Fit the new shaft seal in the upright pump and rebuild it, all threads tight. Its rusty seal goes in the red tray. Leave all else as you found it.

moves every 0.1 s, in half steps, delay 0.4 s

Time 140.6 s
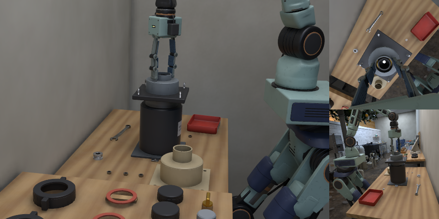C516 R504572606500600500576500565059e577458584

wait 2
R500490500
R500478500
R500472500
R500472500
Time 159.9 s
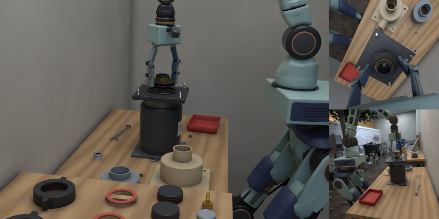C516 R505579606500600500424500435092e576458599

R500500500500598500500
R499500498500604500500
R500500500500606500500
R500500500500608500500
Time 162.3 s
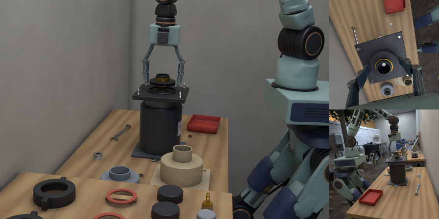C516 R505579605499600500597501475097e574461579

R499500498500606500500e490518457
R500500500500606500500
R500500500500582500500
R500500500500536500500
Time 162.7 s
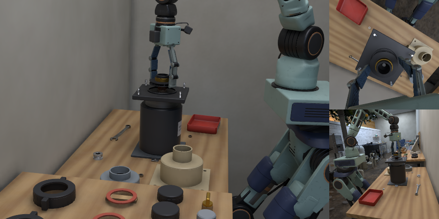C516 R505579606500600500549500413097e572463573

hold
R501500502500500500500
hold
R500500500500500500460
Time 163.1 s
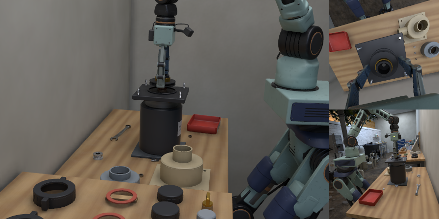C516 R505579605500600500485500401097e570467564

R500500500500500500460
R500500500500500500460
R500500500500500500460
R499500498500500500490
R499500498500500500490
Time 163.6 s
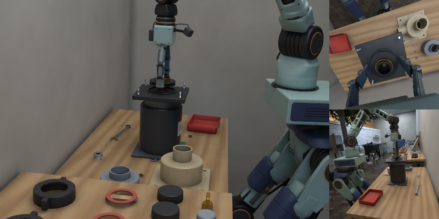C516 R505579605499600500484500401097e570467564

R499500498500476500490
R499500498500434500500
R499500498500402500500
R499502498500394500500
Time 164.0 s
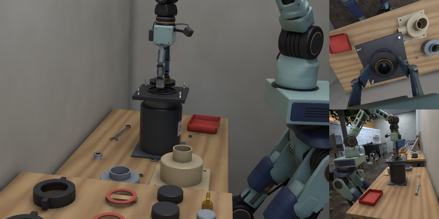C516 R505579606499600500484500401087e570467564

R499502498500392500500
R499502498500394500500
R501502497500394500500
R501502497500392500500
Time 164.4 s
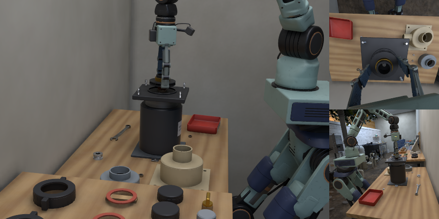C516 R505579606499600500526500403087e571465569

R501502497500392500500
R501502497500396500500
R501502497500394500500
R501502497500394500500
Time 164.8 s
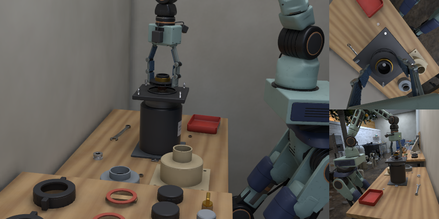C516 R504579606500600500587500450087e573462576

R501502497500394500500
R501502497500394500500
R501502497500396500500
R501502497500394500500e503498512
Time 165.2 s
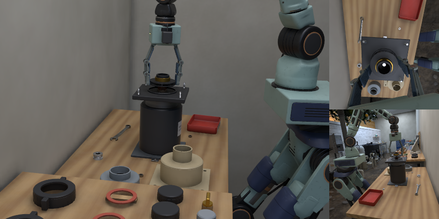C516 R504579606499600500596500529087e574460583

R501502497500394500500
R502502499500394500500
R502502499502394499500
R502502499502392499500
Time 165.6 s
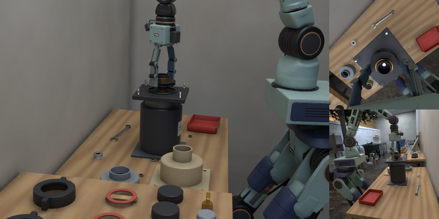C516 R504579606499600500547500589087e575459588

R502502499502392499500
R502502499502394499500
R502502499500394500500
R502502499501394502500
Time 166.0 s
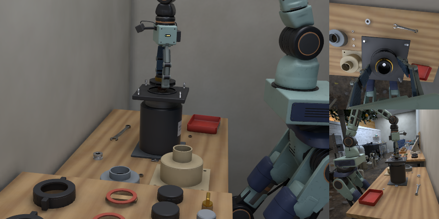C516 R504579606499600500469500595087e575458591

R502502499501394502500
R502502499501394502500
R502502499500396500500
R500502500500394500500
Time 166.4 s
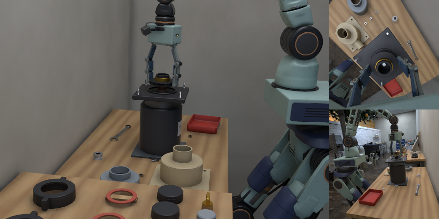C516 R504578606500600500410500544087e576458595

R500502500500418500510
R500502500500460500500
hold
hold
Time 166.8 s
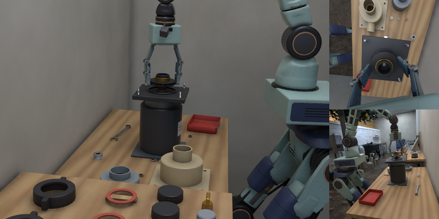C516 R504578606500600500406500467087e576458598

R500500500500526500500
R500500500500568500500
R500500500500596500500e499498479
R500500500500604500500
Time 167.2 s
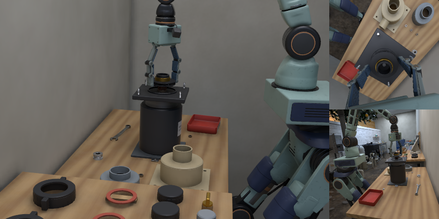C516 R505579606500600500425500434097e576458600

R499500498500604500500
R500500500500606500500
R500500500500606500500
R500500500500606500500
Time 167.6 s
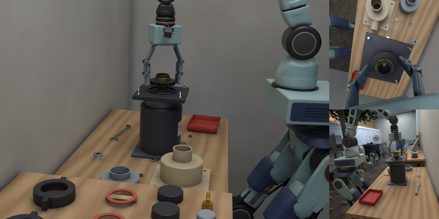C516 R505579606500600500404500472097e576458597

R500500500500604500500
R500500500500604500500
R500500500500606500500
R500500500500606500500
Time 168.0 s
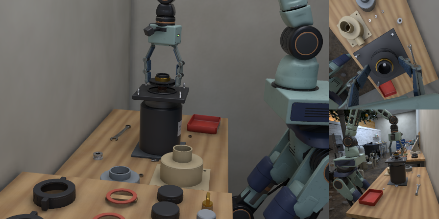C516 R505579605500600500413500549097e576458594

R500500500500606500500
R500500500500604500500
R500500500500604500500e497504476
R500500500500606500500
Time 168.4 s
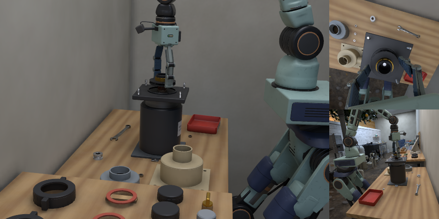C516 R505579605499600500473500596097e575458591

R500500500500608500500
R500500500500606500500
R500500500500606500500
R500500500500602500500
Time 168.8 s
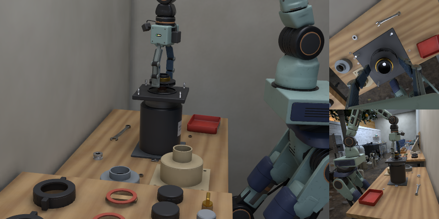C516 R505579606500600500550500587097e575459587

R500500500500606500500
R500500500500606500500
R500500500501606502500e497510467
R500500500500604500500
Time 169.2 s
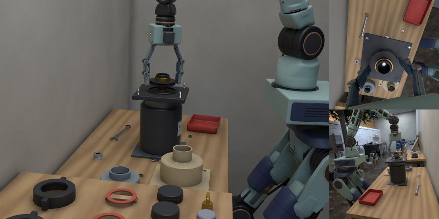C516 R505579605500600500597500524097e574460582

R500500500500604500500
R498500501500604500500
R500500500500606500500
R500500500500604500500
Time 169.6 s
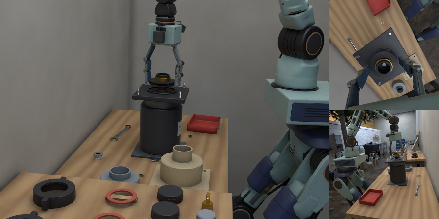C516 R504579606499600500585501447097e573461576

R500500500500582500500
R502500499500540500500
R501500502
R501500502500500500500
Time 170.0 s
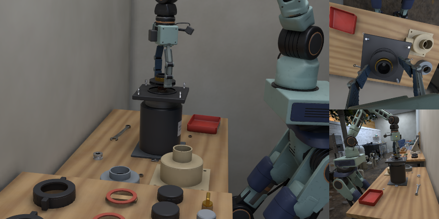C516 R504579605500600500522500402097e572465569

hold
hold
R500500500500500500460
R500500500500500500460
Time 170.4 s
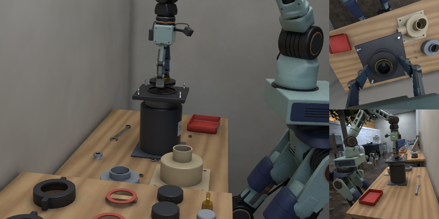C516 R505579605499600500484500401097e571466565

R500500500500500500460
R500500500500500500460
R499500498500500500490
R499500498500500500490
R499502498500476500490
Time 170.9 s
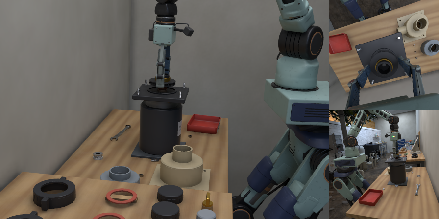C516 R505579606499600500484500401090e571466565

R499502498500434500500
R499502498500402500500
R499502498500394500500
R499502498500390500500
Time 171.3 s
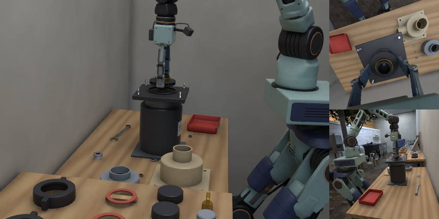C516 R505579606500600500484500401087e571466565

R499502498500390500500
R499502498500392500500
R501502497500394500500
R501502497500396500500e505492520
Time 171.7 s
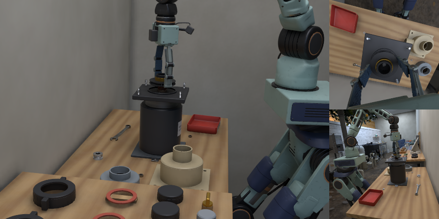C516 R505578606500600500543500410087e572463572

R501502497500392500500
R501502497500394500500
R501502497500394500500
R501502497500394500500
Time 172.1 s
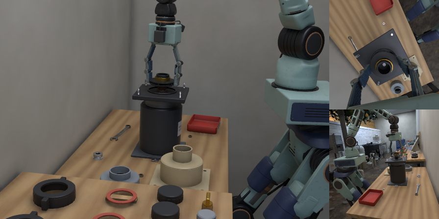C516 R504578606500600500595500469087e574461579

R502502496500394500500
R502502496500394500500
R502502496500392500500
R503502498500392500500
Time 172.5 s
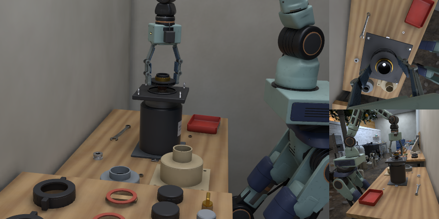C516 R504578606500600500588500547087e574460584

R503502498500394500500
R503502498500392500500
R503502498500392500500
R502502499500394500500
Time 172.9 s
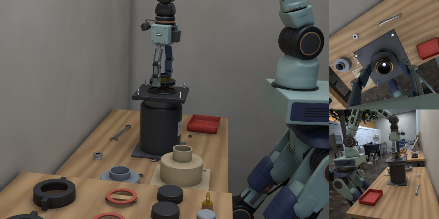C516 R504578606499600500528500596087e575459588

R502502499500394500500
R502502499500394500500
R502502499500396500500e502498508
R502502499501392502500
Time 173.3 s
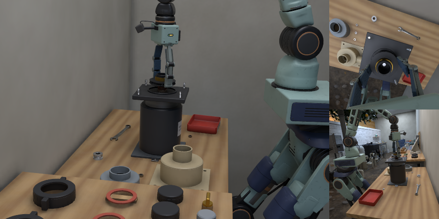C516 R504578606499600500451500587087e576458592

R502502499501392502500
R500502500501394502500
R500502500501396502500
R500502500501418502510
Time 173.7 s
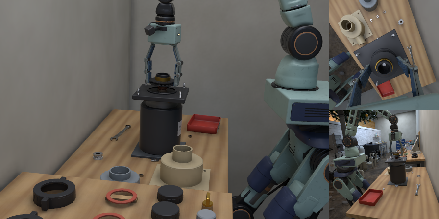C516 R504578605500600499403500526087e576458595

R500502500501458502500
hold
R500500500500500500500
R500500500500526500500
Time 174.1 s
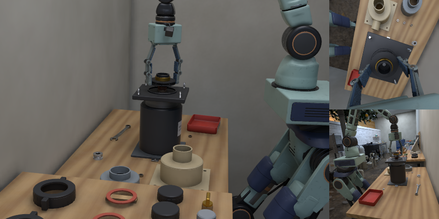C516 R505578606500600500414500449087e576458598

R498500501500568500500
R500498500500596500500
R500500500500604500500
R500500500500604500500
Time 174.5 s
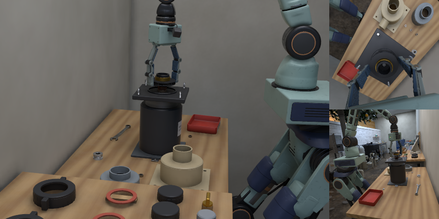C516 R505578605499600500425500434097e577458599

R500500500500606500500
R500500500498604501500
R500500500500606500500
R500500500500606500500
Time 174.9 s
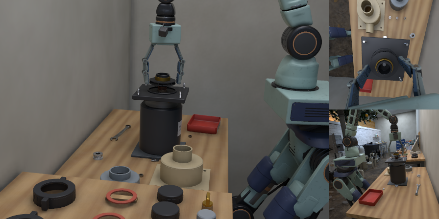C516 R505578605499600500400500491097e576458597

R500500500500604500500e498502478
R500500500500606500500
R499500498500606500500
R500500500500606500500
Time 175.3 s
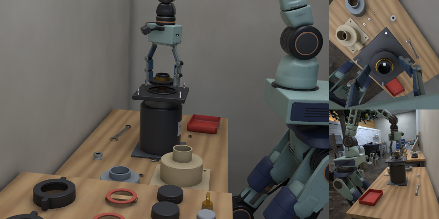C516 R505578606499600500424500565097e576458594

R501500502500606500500
R500500500500606500500
R500500500500606500500
R500500500500608500500
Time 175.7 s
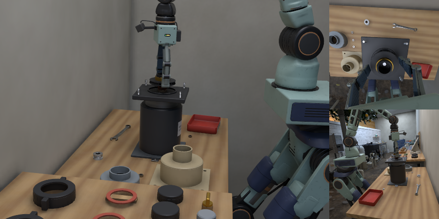C516 R504578605499600500493500600097e576458590

R500500500498606501500
R500500500500606500500
R500500500500606500500e496506470
R500500500500606500500
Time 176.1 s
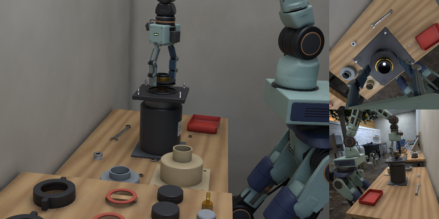C516 R504578605500600500566500575097e575459586

R500502500500606500500
R500502500500606500500
R500500500500604500500
R500500500500604500500
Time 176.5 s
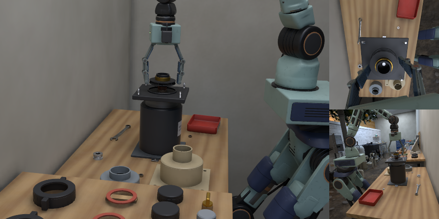C516 R504578605500600500600500504097e574460581

R500500500500606500500
R500500500500606500500
R500500500500606500500
R500500500500582500500
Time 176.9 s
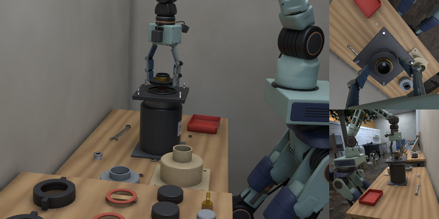C516 R505578605500600500573500431097e573462575

R500500500500540500500
hold
R500500500
hold
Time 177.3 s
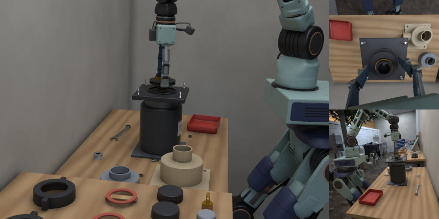C516 R504578606499600500502500400097e571465568

R500500500500498500460
R500500500500500500460
R500500500500500500460
R499500498500500500460
R500500500500500500490
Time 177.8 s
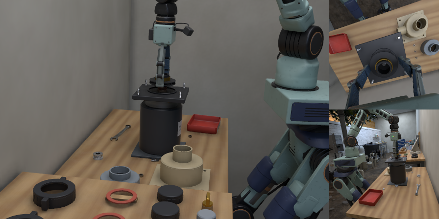C516 R504578605499600500484500401097e571466566

R500500500500500500490
R500500500500474500490
R500500500500430500500
R499500498500400500500
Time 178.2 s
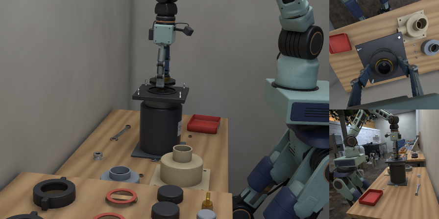C516 R505578606499600500484500401087e571466566

R499500498500390500500
R499500498500388500500
R501502497500388500500
R501502497500388500500
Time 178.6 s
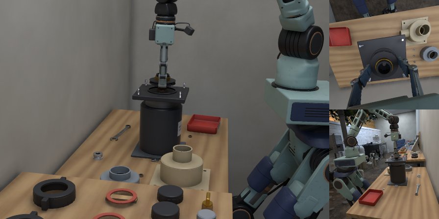C516 R505578606499600500508500400086e572464568

R501502497500390500500e506492522
R501502497500392500500
R501502497500390500500
R501502497500388500500
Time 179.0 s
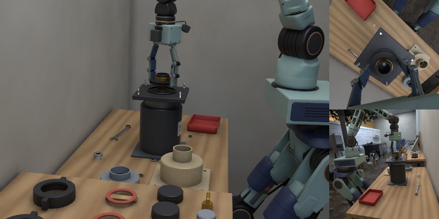C516 R504578606500600500579500439086e573461577

R501502497500390500500
R501502497500388500500
R501502497500388500500
R501502497500390500500
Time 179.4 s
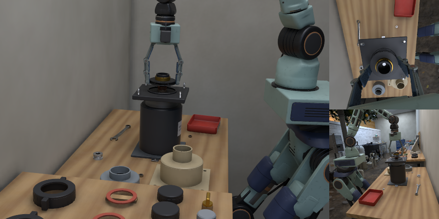C516 R504578606500600500598500517086e574460582

R501502497500388500500
R502502499500390500500
R502502499500392500500
R502502499500388500500
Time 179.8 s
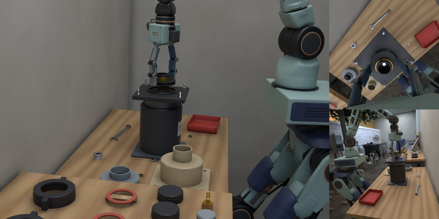C516 R504578606500600500554500584086e575459587

R502502499500388500500
R502502499500388500500
R502502499500390500500e502500508
R502502499500392500500
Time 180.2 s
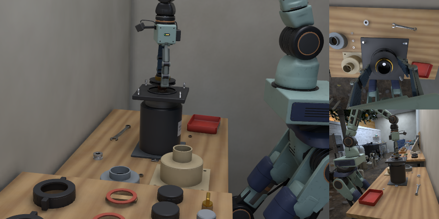C516 R504578606499600500474500597086e576458591

R500502500500390500500
R500502500500388500500
R500502500501390502500
R500502500500416500500
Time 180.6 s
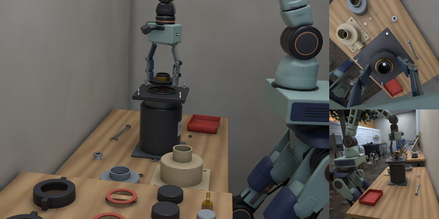C516 R504578606500600500411500545086e576458595

R500502500500458500500
hold
hold
R500490500
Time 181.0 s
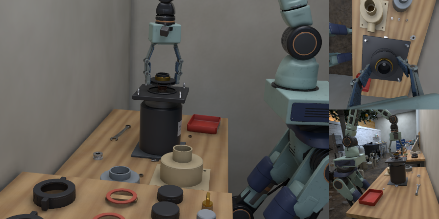C516 R504578606500600500406499465086e577458598

R500478500
R500470500
R501470502500506500500
R500474504500516500500
